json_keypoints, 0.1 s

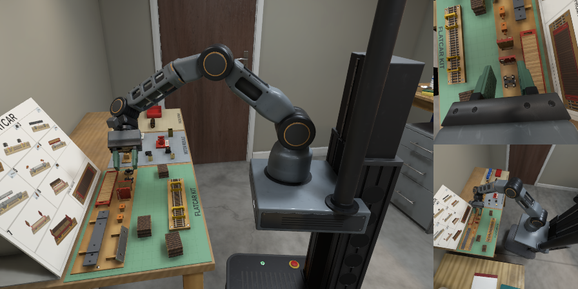R 573 103 71, -17 72 -67, 97 23 0, 40. Base. Camera 274 815 477, 3 -91 -42, -100 -4 1
{"arm": {"points": [593.1, 17.0, 151.6, 543.4, 96.5, 70.8, 602.2, 110.1, 70.7]}, "base": [0.0, 0.0, 0.000]}

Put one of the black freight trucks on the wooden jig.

{"arm": {"points": [592.8, 16.0, 148.7, 543.3, 95.6, 67.9, 602.1, 109.1, 67.7]}, "base": [0.1, 0.0, 0.000]}
